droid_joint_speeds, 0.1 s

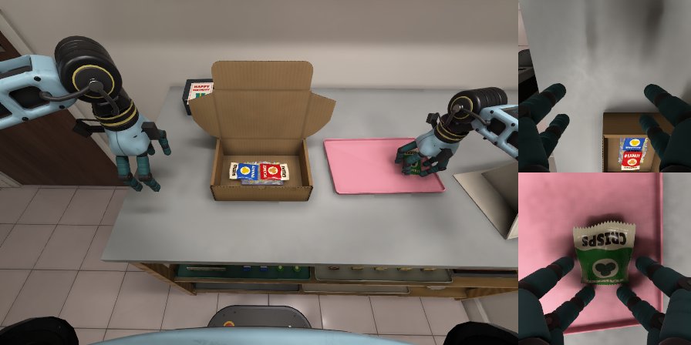R joints 67 64 -74 76 -99 80 -71, 517 -439 822, 4 -1 -100, -14 -99 0, 61, tips 19 -38 131, 19 39 131, -19 21 132, -19 -19 131. L joints 103 63 -98 119 -84 89 56, 414 232 950, 0 -1 -100, 100 0 0, 78, tips 19 48 131, 19 -47 131, -19 -47 131, -19 47 131. Torso joints 652. Base. Head 1 55. Camera 126 0 1342, 58 1 -82, 1 -100 0

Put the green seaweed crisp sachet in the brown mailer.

[0.00, -0.01, 0.00, -0.02, 0.00, -0.01, -0.02, 0.45, 0.000, 0.000, 0.000, 0.000, 0.000, 0.000, 0.000, 0.000, 0.000, 0.000, 0.000, 0.000, 0.00, 0.00, 0.00, 0.00, 0.00, 0.00, 0.00, 0.30, 0.000, 0.000, 0.000, 0.000, 0.000, 0.000, 0.000, 0.000, 0.000, 0.000, 0.000, 0.000, 0.000, 0.000, 0.000, 0.00, 0.00, 0.00]
